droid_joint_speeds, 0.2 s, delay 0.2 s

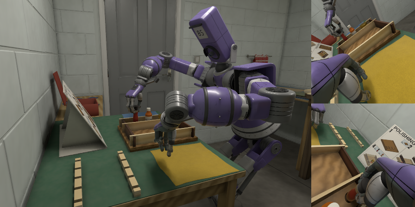R joints 148 38 -118 103 89 -41 30, 571 -65 118, 0 1 -100, 79 62 0, 21, tips 16 26 124, 24 63 125, 6 62 125, -10 43 56. L joints 114 68 -82 86 121 -75 -70, 503 302 61, 0 0 -100, -10 99 0, 28, tips 15 -25 124, 23 -68 126, 6 -68 125, -10 -40 66. Torso joints 336. Base. Camera 697 925 395, -23 -94 -23, -97 23 1

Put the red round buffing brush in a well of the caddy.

[-0.03, 0.00, -0.01, 0.01, -0.05, 0.02, 0.03, 0.94, 0.000, 0.000, 0.000, 0.000, 0.000, 0.000, 0.000, 0.000, 0.000, 0.000, 0.000, 0.000, 0.00, 0.00, 0.00, 0.00, 0.00, 0.00, 0.00, 0.70, 0.000, 0.000, 0.000, 0.000, 0.000, 0.000, 0.000, 0.000, 0.000, 0.000, 0.000, 0.000, 0.000, 0.000, 0.000, 0.00]
